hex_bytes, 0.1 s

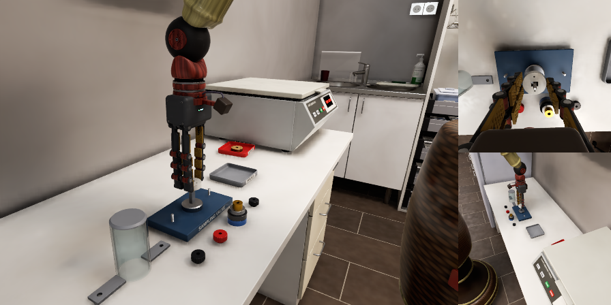R -76 264 574, 0 100 1, 49 0 87, 42. Base. Camera 1112, 1 34 94, 100 -2 0

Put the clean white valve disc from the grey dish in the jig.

80280185A800800800B89800800800
